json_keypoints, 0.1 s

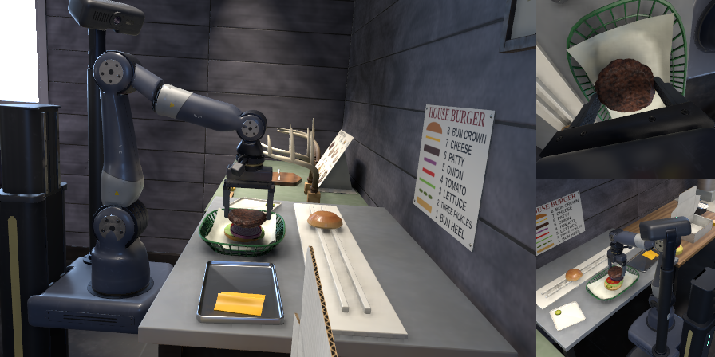R 376 19 83, 0 9 -100, -100 -2 -1, 95. Base. Camera 444 -1068 391, -2 98 -19, 100 3 6
{"arm": {"points": [376.1, 7.2, 202.6, 433.7, 19.9, 83.5, 319.1, 17.2, 82.9]}, "base": [0.0, 0.0, 0.000]}

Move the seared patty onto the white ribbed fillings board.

{"arm": {"points": [393.2, 15.5, 221.8, 450.1, 18.4, 101.8, 336.1, 15.6, 101.8]}, "base": [0.1, 0.0, 0.000]}
